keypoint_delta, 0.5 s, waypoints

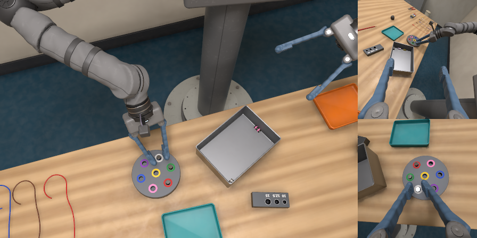R -72 898 277, 25 82 -52, -91 1 -42, 23. L 275 694 429, -78 53 -33, -52 -26 81, 124. Camera 937, -2 92 40, 100 2 0

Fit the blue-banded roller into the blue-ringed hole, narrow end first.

R500502499485500496515500508 L500500500
